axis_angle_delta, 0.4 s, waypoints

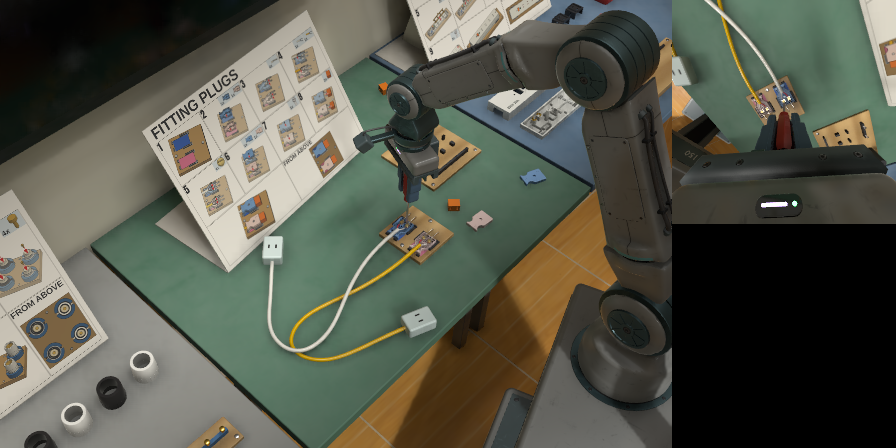R 490 -137 875, 0 0 -100, 77 -64 0, 20. Base. Camera 147 788 1932, 30 -57 -76, -90 -44 -2

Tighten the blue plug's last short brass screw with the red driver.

position: -0.1 0.1 -0.3; rotation: 0.00 0.00 1.00 13.3; gripper: 1.5
